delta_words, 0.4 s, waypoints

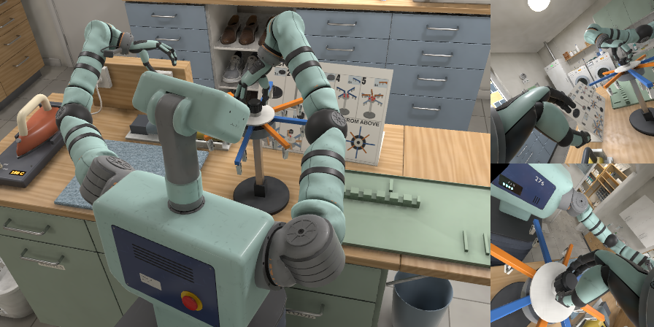R -21 666 1046, 1 100 -1, -95 1 -32, 35, tips 13 15 105, 20 63 106, 5 63 105. L -283 664 1267, 49 84 -23, -87 43 -25, 48, tips 13 -9 104, 18 -70 105, 3 -70 105. Base. Camera 1879, -4 64 77, 100 7 0

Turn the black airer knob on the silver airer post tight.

R right 1 down 1 cw 20 close 20t502526492i498487497m500488496 L right 0 open 1t500500500i500500500m500500500
